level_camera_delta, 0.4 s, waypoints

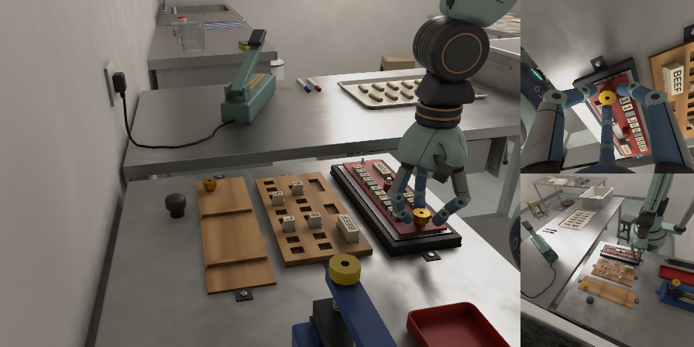R 241 367 562, 0 100 0, -74 0 67, 34, tips 0 -25 147, 21 13 147, -22 12 147. Base. Camera 420, -2 46 89, 100 3 0

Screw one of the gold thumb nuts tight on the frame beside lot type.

R500501500500389500501t500500500i500500500m500500500 B500500500
